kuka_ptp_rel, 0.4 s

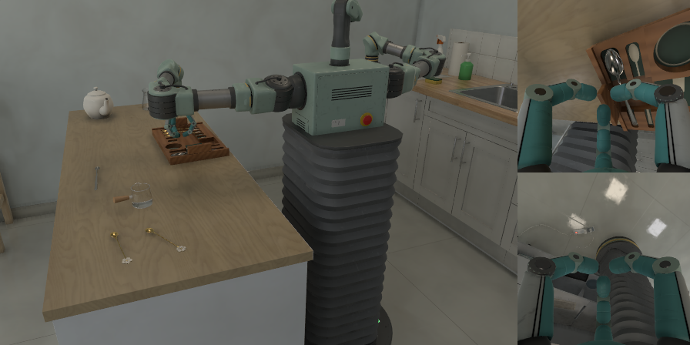R joints 93 67 -80 102 -132 129 -11, 450 -408 1084, -1 0 -100, -100 0 1, 17, tips 0 -16 133, 14 8 133, -15 8 132. L joints 111 91 -103 111 -145 154 -31, 259 514 1061, -32 0 -95, 93 19 -32, 21, tips 0 18 132, 16 -9 133, -16 -9 133. Torso joints 421. Base. Camera -1277 743 1598, 86 -30 -41, -33 -94 -1

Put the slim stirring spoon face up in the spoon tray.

R: PTP_REL {A1 -0.06, A2 -0.09, A3 -0.05, A4 -0.29, A5 0.00, A6 -0.09, A7 -0.14}
R: GRIP(17.2)
L: PTP_REL {A1 -0.24, A2 6.18, A3 4.84, A4 -15.17, A5 -7.51, A6 -3.99, A7 6.27}
L: GRIP(20.8)
